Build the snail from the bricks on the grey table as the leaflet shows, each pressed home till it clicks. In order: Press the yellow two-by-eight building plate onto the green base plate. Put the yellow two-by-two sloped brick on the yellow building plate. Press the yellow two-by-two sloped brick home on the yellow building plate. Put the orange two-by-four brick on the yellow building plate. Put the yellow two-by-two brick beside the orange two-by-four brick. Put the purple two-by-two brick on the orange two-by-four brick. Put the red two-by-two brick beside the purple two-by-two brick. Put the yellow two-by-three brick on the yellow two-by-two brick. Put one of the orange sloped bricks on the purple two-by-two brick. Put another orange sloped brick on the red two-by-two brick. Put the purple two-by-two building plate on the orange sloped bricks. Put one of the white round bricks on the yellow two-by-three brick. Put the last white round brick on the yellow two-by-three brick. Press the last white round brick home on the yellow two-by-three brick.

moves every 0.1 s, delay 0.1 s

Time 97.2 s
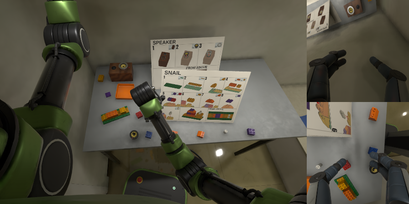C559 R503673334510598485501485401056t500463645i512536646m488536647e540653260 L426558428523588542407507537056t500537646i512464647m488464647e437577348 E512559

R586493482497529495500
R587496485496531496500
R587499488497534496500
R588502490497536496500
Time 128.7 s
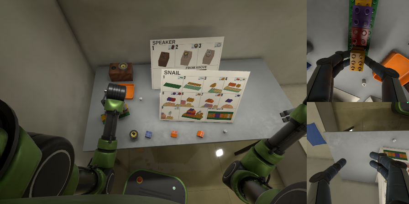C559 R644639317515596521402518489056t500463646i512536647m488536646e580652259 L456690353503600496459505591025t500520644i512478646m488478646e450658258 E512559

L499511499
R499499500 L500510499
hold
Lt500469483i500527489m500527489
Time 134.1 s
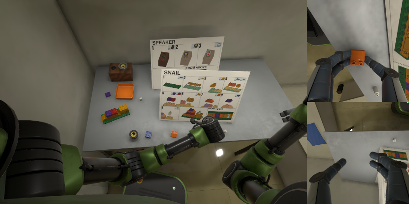C559 R644639316515596521402518489056t500463646i512536647m488536646e580652259 L565698317500600500542500591026t500520644i512477646m488477646e479653268 E512559

L497479501500499500500
L486468504498497500500t500470484i500528489m500528488
L468463508495494501500t500471485
L447467513492491501500
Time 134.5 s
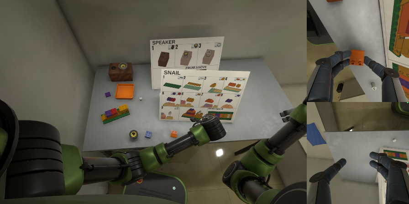C559 R644639316515596521402518489056t500463646i512536647m488536646e579652259 L560689319500600497538503592025t500519644i512477646m488477646e478653269 E512559

L431472517490489501500
L421478519490488501500
L416481519492487501500
L414483519494486501500
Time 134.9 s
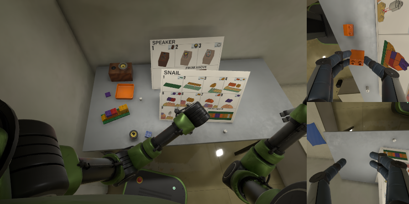C559 R644639316515596521402518489056t500463646i512536647m488536646e580652259 L539682324500599488528512595025t500519644i512477646m488477646e468656268 E512559

L414484519495486502500
L413485519496485502500
L413486518497485502500
L413488518498484502500
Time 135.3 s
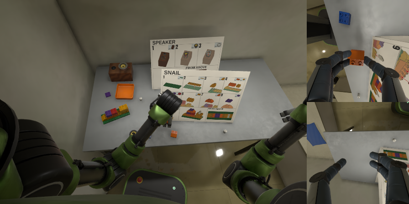C559 R644639316515596521402518489056t500463646i512536647m488536646e580652259 L509677331502599483510517598025t500519644i512477646m488477646e457658265 E512559

L413490517499484503500
L412492517500483503500
L412493517501482503500
L412494516502482503500
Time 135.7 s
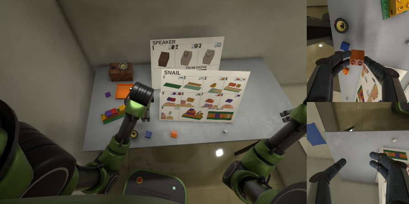C559 R644639316515596521402518489056t500463646i512536647m488536646e580652259 L482674337504598483491517598025t500519644i512477646m488477646e452658260 E512559

L412495516504481503500
L412497516505481504500
L412498516507481504500
L419505514507482504500
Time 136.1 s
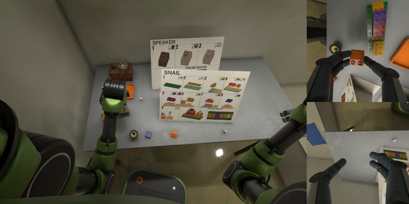C559 R644639316515596521402518489056t500463646i512536647m488536646e580652259 L458673342504599488473513595025t500519644i512477646m488477646e450658257 E512559

L432516511507485503500t500472486
L451525507505490503500
L471528504503494502500
L486524501
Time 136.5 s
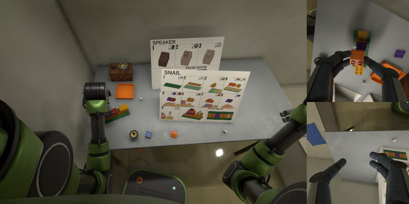C559 R644639316515596521402518489056t500463646i512536647m488536646e580652259 L439680345503600494460507591025t500519644i512477646m488477646e450658254 E512559

hold
hold
L499502499501500501500
hold
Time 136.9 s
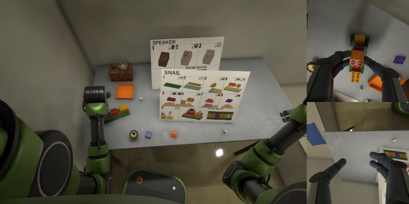C559 R644639316515596521402518489056t500463646i512536647m488536646e580652259 L438683345502600495459506591025t500519644i512477646m488477646e450658252 E512559

hold
L500502500501501500500
L501503500
L501504500
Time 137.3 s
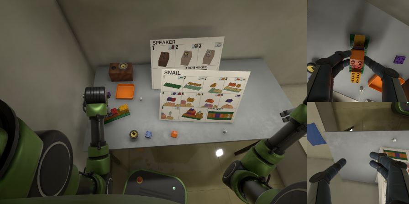C559 R644639316515596521402518489056t500463646i512536647m488536646e580652259 L439683345502600495460505591025t500519644i512477646m488477646e450658251 E512559

L500504500500501500500
hold
L499503499
L499502499t500472487i500528488m500529487
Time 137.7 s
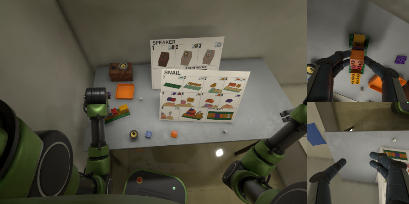C559 R644639316515596521402518489056t500463646i512536647m488536646e580652259 L439685345502600495461505592025t500519644i512477646m488477646e450658251 E512559

L500503499
L500504499
L500506499
L499508499
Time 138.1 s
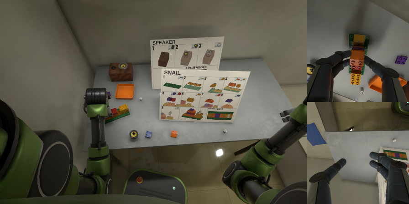C559 R644639317515596521402518489056t500463646i512536647m488536646e580652259 L439685345502600496461505592025t500519644i512477646m488478646e450658251 E512559

L499509499
L499509499
L500509499
hold
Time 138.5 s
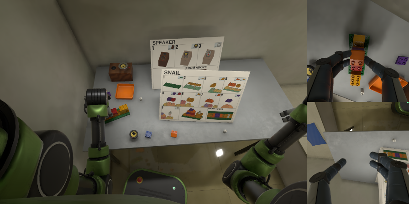C559 R644639317515596521402518489056t500463646i512536647m488536646e580652260 L439686346502600496461504592025t500519644i512477646m488478646e450658251 E512559

Lt500470484i500526490m500526490
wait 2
L499504499t500484494i500514496m500514496
L500500499t500500501i500501500m500501500
L500498499t500502500i500499500m500499500
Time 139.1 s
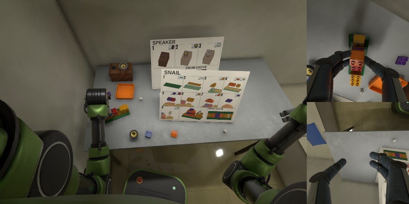C559 R644639317515596521402518489056t500463646i512536647m488536646e580652259 L439686346502600495461505592026t500520644i512477646m488477646e450658251 E512559

L500494499t500503500i500498500m500498500
L500483499501499499500t500503500i500497500m500497500
L502471499502495497500t500509500i500492500m500493500
L508467497504486491500t500513501i500489500m500489500
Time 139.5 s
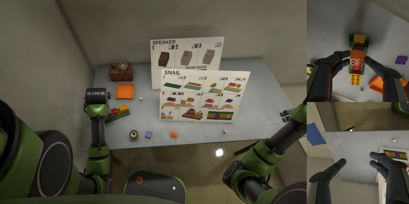C559 R644639316515596521402518489056t500463646i512536647m488536646e580652259 L439683345502600496460505592032t500523644i512474646m488474646e450658251 E512559

L516472496506475484500t500512501i500492500m500491500
L522480497507466478500
L526487498508461474500
L528493499507458472500
